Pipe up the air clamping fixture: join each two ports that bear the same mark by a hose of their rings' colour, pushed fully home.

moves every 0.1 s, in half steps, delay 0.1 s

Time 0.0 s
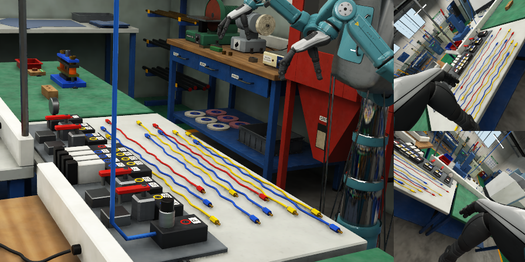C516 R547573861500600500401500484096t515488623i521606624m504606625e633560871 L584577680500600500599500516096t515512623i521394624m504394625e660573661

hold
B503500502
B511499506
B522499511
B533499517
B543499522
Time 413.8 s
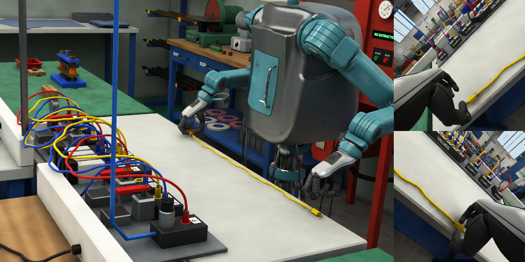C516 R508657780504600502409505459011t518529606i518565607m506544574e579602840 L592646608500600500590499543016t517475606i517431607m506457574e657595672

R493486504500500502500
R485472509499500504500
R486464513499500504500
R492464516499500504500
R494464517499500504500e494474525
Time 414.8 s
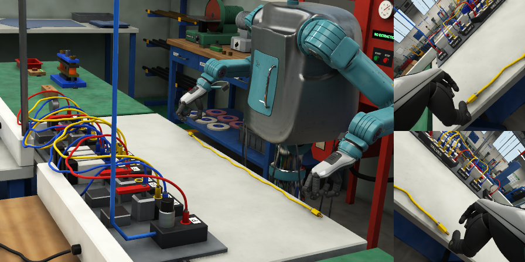C516 R504645784500600501409500459011t518529606i518565607m506544574e577595847 L592646608501600500590499543016t517475606i517431607m506457574e657595672

hold
R505518487500504498500t500498500i500503500 L491524510501500496500t500499500i500501500
R511536474501508494500 L484548521504502493500t501495499i501505499m500500498
R512542468502510492500 L487550519t500498500i500501500m500499500
R511538472501508494500 L493540511501500496500t501494498i501506498m500500498
R508532484 L497532503t500501501i500499501m500500501
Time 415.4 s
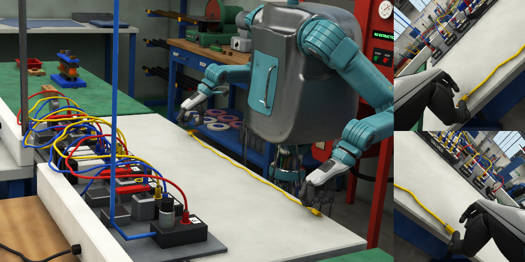C516 R506650781503600501407503463014t518527606i518567607m506544574e578601841 L590652610504600502591496542013t517473606i518434607m507457574e655598673

R504528493 L500526500
R500524498 L500518500
R500520500 L500510500
R500514500
R500508500 Li499498502
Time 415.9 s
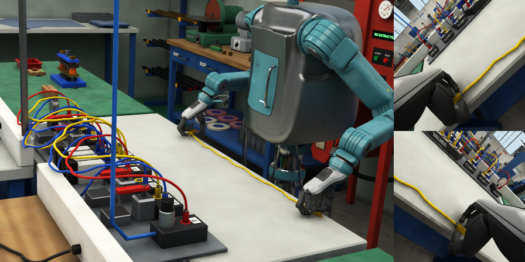C516 R507658778505600502406505465014t518527606i518568607m506544574e580604837 L589659611504600502590495543012t517473607i518434606m507457574e654600673

Ri499500501 Li499497502
hold
Ri499501502 Li499496503
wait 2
Rt500505500i500496501 Lt500495500i500503502
hold
Li500504501
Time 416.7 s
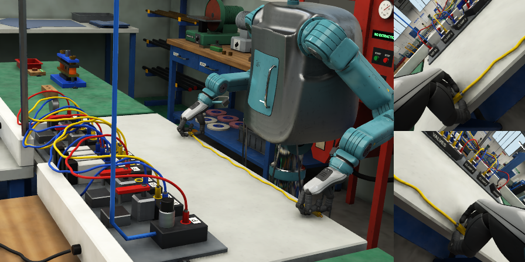C516 R507659778504600501406504465013t518527606i517566607m506544574e580604837 L589658611504600502590496543012t517472607i518435607m507457574e654600673

Rt500502500i500496501 Lt500497500i500504501
Rt500502500i500496501 Li500504501
Ri500496501 Lt500498500i500504501
Rt500502500i500496501 Lt500500499i500499501
Rt500499499i500500501 Li500501500m500500499
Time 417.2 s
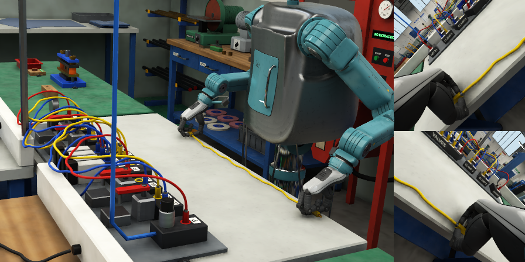C516 R507659778504600501406504465005t518532607i518561607m506544574e580605837 L589658611504600502590496543004t517467607i518439607m507457574e653600673

Rt500501499i500499500m500500499 Lt500499498i500502499m500500497
Rt500502498i500498499m500500497
Rt500503499i500497499 Lt500497499i500503500m500500497
Rm500500497 Lm500500497
Rm500500497 Lt501498500m500500497
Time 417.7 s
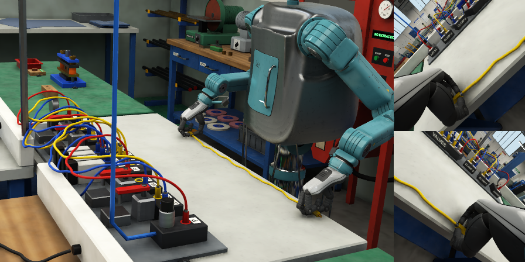C516 R507659778504600501406504465004t518533606i518560606m506544572e580605837 L589659611504600502590496543003t517467606i518440606m507457571e653600673

Rm500500497 Lt501498499m500500497
Rt500503499m500500497 Lm500500497
Rt501504499i501496500m500500497 Lt500496499i500503500m500500497
Rt501507497i501493498m500500497 Lt501493497i501507498m500499498
Rt501510495i501491496m500500497 Lt501490496i502509497m500499498
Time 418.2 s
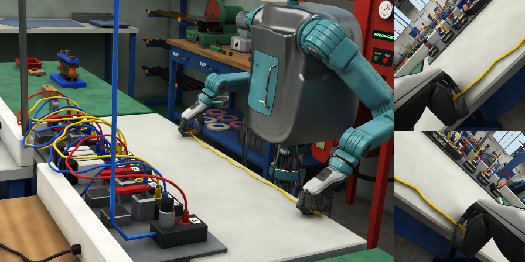C516 R507659778504600501406504465003t518534606i518559606m507544567e580605837 L589659611504600502590496543003t518466606i518441606m507457566e653600673

Lm500499498
R502504500m500501498 L504504501m500499498
R502496500m500501498 L503496503t501490495i501508497
R502488500 L501488502
R502480500 L500480500i500509497m500500499
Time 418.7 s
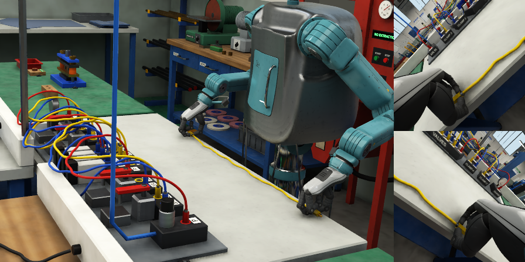C516 R507659778504600501406505465002t518535605i519558606m507545564e580605837 L589658611505600502590495543002t518466606i520442606m507455563e654599673

R500478500 L500476500
R500484500 L500484500
hold
hold
hold
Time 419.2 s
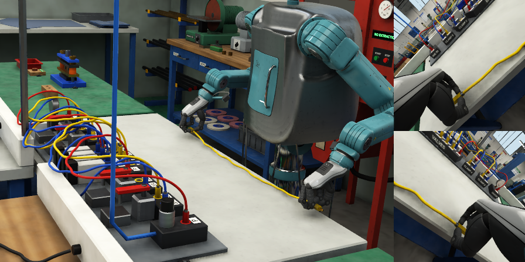C516 R507655778504600502406505465002t518535606i518558606m507545563e579604838 L589654611505600502590495543002t518466606i518443607m507455563e655598673

R496484499496500507500 L500484500496500507500
R492470498494500515500 L500468500492500515500
R485466492495500513500 L500464500494500515500
R476470488496500507500 L496468499498500510500e504494509
R467468485497500505500 L489470495499500506500e500502500
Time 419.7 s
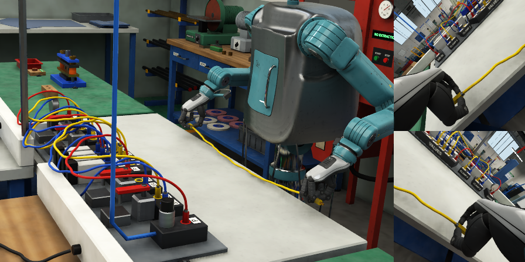C516 R506651777498600499406498465002t518535606i518558606m507545563e581603838 L589650611498600499590502543002t518466606i518443607m507455563e656596676

R464466487496500507500 L477468492498500508500
R460462486496498509500 L468464490498500510500
R456460485496498509500 L458460487498500510500
R449458483493498511500 L449458483497500512500
R444456484491498510500 L443456481497500514500
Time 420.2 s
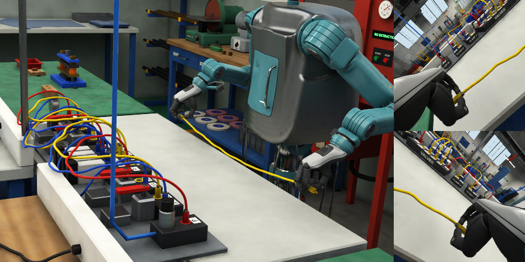C516 R496640773491599495407490465002t518535606i518558606m507545563e572606837 L582640609490599497590510543002t518466606i518443607m507455563e655598673

R442454483491498512500 L435452479497500514500
R440452483491498512500 L429450478498500516500
R435448479490496514500 L421448476498500518500
R427446478490496514500 L416448475498500518500
R420446474488498514500 L412446474498498516500e439532437
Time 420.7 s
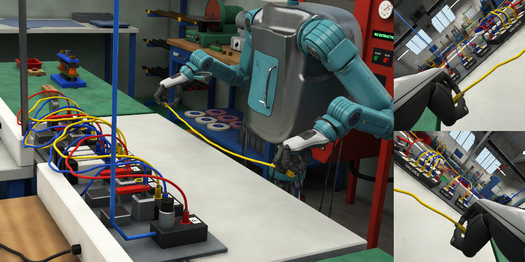C516 R480628768480597487410477464002t518535606i518558606m507545563e558609834 L564628603477597494588523542002t518466606i518443607m507455563e649604661

R416448473489498512500 L410448471498496516500
R413450470489498510500 L408450471499494514500
R409452469488500507500 L408452471501492513500
R407454468488502505500 L408454471503488511500
R405456466489502503500 L407456468503486511500
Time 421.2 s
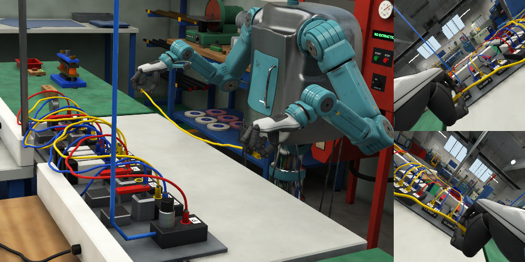C516 R459616761472594478413466465002t518535606i518558606m507545563e538609826 L542615597466594492583534545002t518466606i518443607m507455563e631610644

R406458464489502501500 L405458468504482509500
R404460463490504499500 L405460468506478508500
R404464463491506496500 L405464470509474506500
R406468464489508493500 L406466470511472507500e383494475
R412472465489510493500 L410470471513470505500
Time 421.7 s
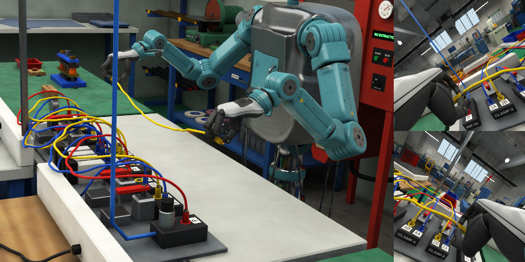C516 R434604752471591471412463470002t518535606i518558606m507545563e517604811 L517604588460591491572537559002t518466606i518443607m507455563e605611630

R418476465490510491500 L414474474513470505500i502509495
R425480462490510491500 L417478477513470507500
R427482461488510491500 L419480479513470507500
R436486461488510489500 L421484484515470508500
R444488459488510489500 L425486487514470510500
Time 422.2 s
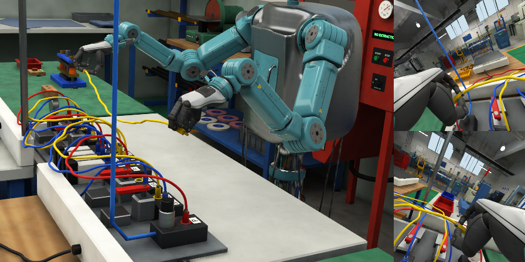C516 R411597741477590463407468482002t518535606i518558606m507545563e502592795 L492597581458590491549531582002t518466606i519443607m507455563e577607628

R454490460486512490500 L428488492514472512500
R466492463486512490500 L431488497512472511500
R478496464486512488500 L432492499514472512500
R488498464485512488500 L435496504513470514500
R495500462485512488500 L442500508513470516500
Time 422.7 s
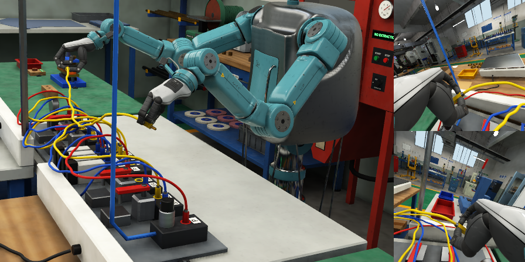C516 R400594730482587454403477494002t518535606i518558606m507545563e495581781 L473594579452587491523523595002t518466606i519443607m507455563e556599633

R498500460484512490500 L447500515512472517500
R499500454484512490500 L454500526512472519500e469484523
R502500451484512490500 L465502539512472519500e482492516
R510502445484512490500 L480502553509474521500e496508516
R519502441485512492500 L495502567509474523500e508520517
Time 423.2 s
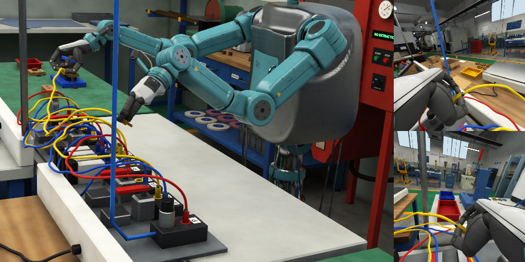C516 R399594718485581444401487507002t518535606i518558606m507545563e495576773 L459594584442580486494513599002t518466606i519443607m507455563e545594640

R528500439487512493500 L516502584506476524500e524534512
R536498439489510493500 L531500597504480524500e536538505
R537500443493508494500e513512481 L543506600502484523500e541544510
R536500447495506495500t502509496e509508488 L549510599499486520500e542542515
R533502453495506495500e507504489 L549522599497488520500e545544519
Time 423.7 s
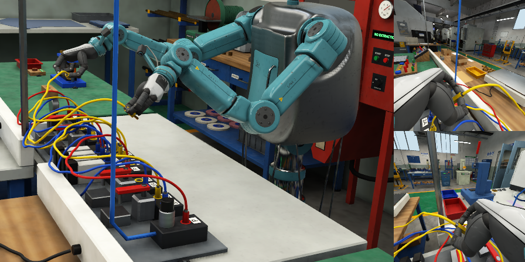C516 R406594704485576437402495517002t518535606i518558606m507545563e498579765 L462593603431569478474505597002t518466606i519443607m507455563e552602644

R530502454495506497500e506504491 L549536593495488519500e546546530
R535504466495504497500e506514501 L544558579491488520500e552548538
R542506482497502497500e507526514 L535576565485488519500e556544539
R544508499e511534523 L522590545482492516500e554536530
R543508511e512538528 L512598526480494514500e544526521
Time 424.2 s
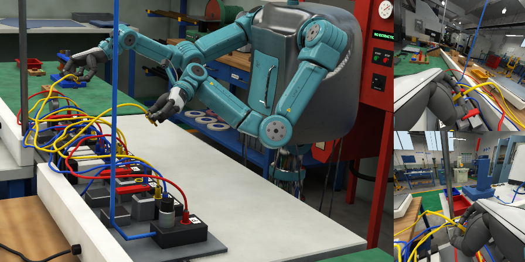C516 R416594692485574435403500522002t518535606i519558606m507545563e500582764 L475604627422552464461506592002t518466606i519443607m507455563e565614651

R543508519e509536537 L503598511481496512500e530516514
R544508523500500500500e505530547 L494592500483496510500e512508511
R547510524e502522558 L480576489488498507500
R551512527e501518562 L468560480493498504500
R549510525e505518553 L460538471495498503500
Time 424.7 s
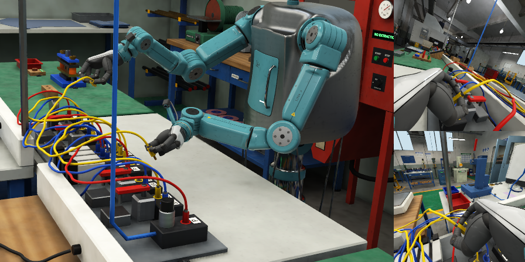C516 R428597697484574435403499523002t518535606i519558606m507545563e502591775 L474628629420537453456516588002t518466606i519443607m507455563e571618655

R544510521 L458522471
R533508517 L467510475
R520504511 L480506482
R511502505 L490504491t502489495
L495502497
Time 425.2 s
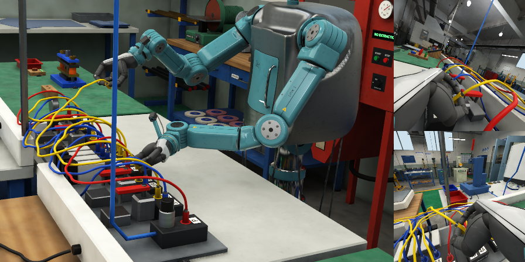C516 R438599702484574435403499523002t519535606i519558606m507545563e504596784 L465634623419535452455518588002t518466606i519443607m507455563e562614656

hold
hold
hold
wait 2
L500506498502500500500
L503512497505500503500
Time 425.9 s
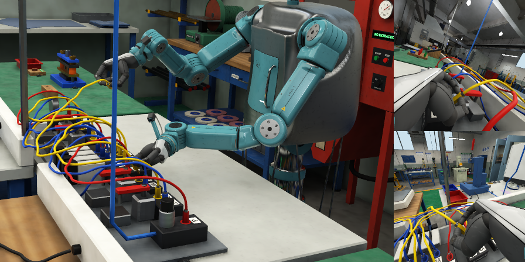C516 R438599702485574435403500523002t519535606i519558606m507545563e505596785 L465634622419535452455517588002t518466607i519443607m507455563e562614656

L503514497505502503500
L501514496505502503500
L500516498504500501500
R500500502 L502518500
L502516500
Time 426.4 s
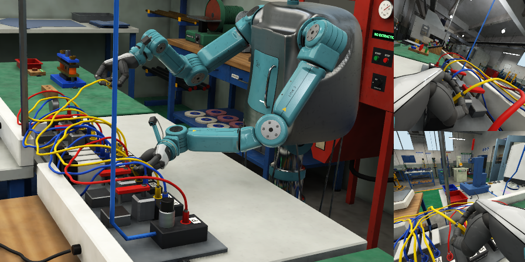C516 R438599702485574435403500523002t519535606i519558606m507545563e505596785 L465638622419535454455513589002t518466607i519443607m507455563e562614656

L504516501
Rt501510494i502492497
hold
hold
hold
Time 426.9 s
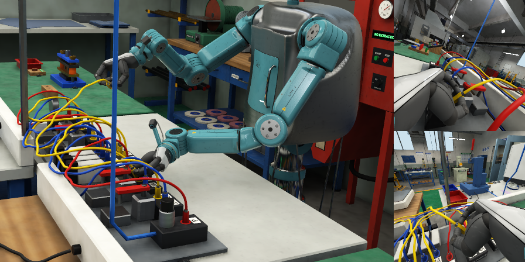C516 R438599702485574435403500523002t519535606i520558607m507545563e505596785 L465639622418535454456513589002t519466607i519443607m507455563e562614657

hold
hold
hold
hold
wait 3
Lt500491495i501507497
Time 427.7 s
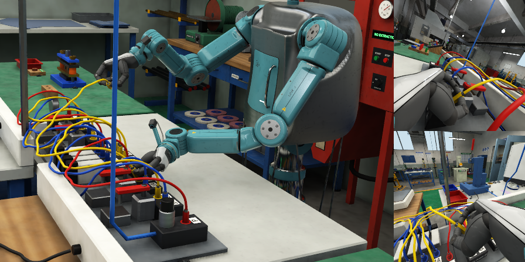C516 R438599702485574435403500523002t519535606i520558607m507545563e505596785 L465639622418535454456513589002t519466607i519443607m507455563e562614657

L508506500506500501500t500493496i501506498
L512504501512500501500t500494497i500505498
L516504502514498501500i500505498
L518504502514498501500t500494497i500504498
L516504502512500501500t499495497
